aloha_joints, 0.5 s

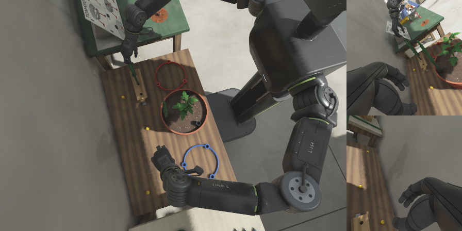R joints 72 54 -73 83 89 -55 -16, 608 -258 436, 0 1 -100, 76 65 0, 26, tips 13 20 104, 20 59 105, 6 59 105, -8 33 56, -18 33 50. L joints 110 47 -115 75 -42 63 119, 582 231 540, 0 0 -100, -26 97 0, 32, tips 13 -17 104, 20 -61 105, 6 -62 106, -8 -34 55, -18 -33 50. Torso joints 831. Base. Camera 561 260 1267, -6 -23 -97, -96 29 -1
[1.927, 0.828, -2.008, 1.304, -0.741, 1.101, 2.078, 0.39, 0.013, -0.017, 0.104, 0.020, -0.061, 0.105, 0.006, -0.062, 0.106, -0.008, -0.034, 0.055, -0.018, -0.033, 0.050, 1.253, 0.934, -1.273, 1.440, 1.557, -0.955, -0.282, 0.32, 0.013, 0.020, 0.104, 0.020, 0.059, 0.105, 0.006, 0.059, 0.105, -0.008, 0.033, 0.056, -0.018, 0.033, 0.050, 0.831, 0.000, 0.000, 0.000]

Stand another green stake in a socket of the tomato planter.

[1.927, 0.829, -2.008, 1.307, -0.741, 1.101, 2.079, 0.40, 0.013, -0.016, 0.104, 0.020, -0.061, 0.105, 0.006, -0.062, 0.106, -0.008, -0.034, 0.055, -0.018, -0.033, 0.050, 1.208, 0.870, -1.285, 1.189, 1.609, -0.880, -0.430, 0.33, 0.012, 0.020, 0.104, 0.020, 0.059, 0.105, 0.006, 0.059, 0.105, -0.009, 0.033, 0.055, -0.018, 0.033, 0.049, 0.832, 0.000, 0.000, 0.000]
